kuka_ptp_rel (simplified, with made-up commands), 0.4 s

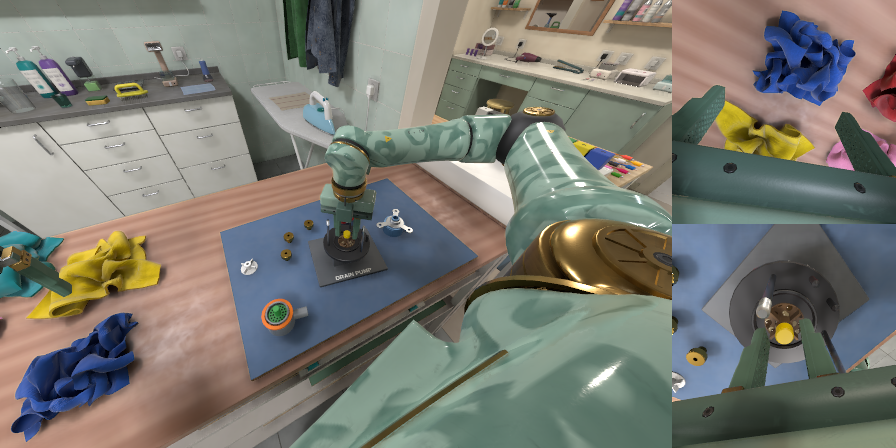R joints 94 68 -94 122 -127 102 76, 398 -306 110, 0 0 -100, -80 -60 0, 31. L joints 108 41 -95 91 135 -112 87, 525 222 206, 0 0 -100, 0 100 0, 110. Torso joints 328. Base. Head -40 46. Camera 132 -52 516, 54 -44 -72, -64 -77 0

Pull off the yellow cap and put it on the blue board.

R: PTP_REL {A1 -0.15, A2 -0.13, A3 0.00, A4 -0.09, A5 -0.02, A6 -0.09, A7 0.10}
R: GRIP(0.1)
L: PTP_REL {A1 -0.01, A2 -0.03, A3 0.00, A4 -0.07, A5 0.00, A6 0.00, A7 -0.03}
